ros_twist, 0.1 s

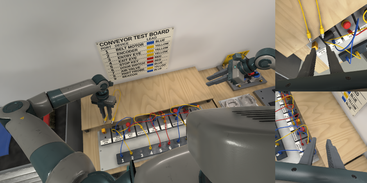R 475 -335 1187, 32 48 -82, 84 -54 1, 30. L 482 273 1041, -25 13 -96, -46 -89 1, 30. Base. Camera 78 122 1861, 54 -7 -84, -23 -97 -6

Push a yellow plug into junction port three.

right_twist: {linear: {x: 0.000, y: -0.004, z: -0.001}, angular: {x: 0.00, y: 0.00, z: 0.00}}
right_gripper: {position: 0.030}
left_twist: {linear: {x: 0.078, y: -0.094, z: -0.105}, angular: {x: 0.08, y: 0.28, z: 0.28}}
left_gripper: {position: 0.030}
cmd_vel: {linear: {x: 0.000, y: 0.000}, angular: {z: 0.00}}
